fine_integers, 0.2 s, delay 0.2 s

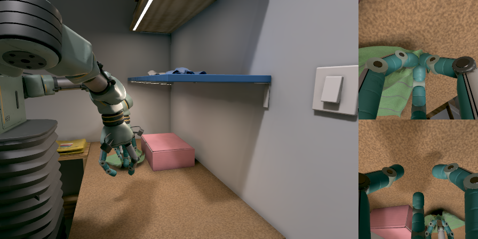R 445 -199 119, 15 13 -98, -64 76 0, 44, tips 0 -30 147, 26 15 147, -26 15 147. L 470 59 58, 3 -9 -100, -27 -96 8, 1, tips 0 9 143, 7 -3 143, -8 -3 143. Base. Camera 406 -870 385, 30 94 -17, 95 -31 1
44496,-19927,11916,-10144,27786,1040,4400,0,-3010,14656,2556,1495,14681,-2613,1534,14687,47032,5925,5829,30240,-4101,656,123,0,940,14271,733,-338,14282,-781,-299,14292,0,0,0

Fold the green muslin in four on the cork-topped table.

44480,-19961,11912,-10148,27791,1021,4401,0,-3006,14660,2541,1496,14686,-2599,1537,14692,44743,2382,4831,29997,-4638,1196,858,0,-534,13376,-1338,790,12677,1422,779,12688,-3,9,5
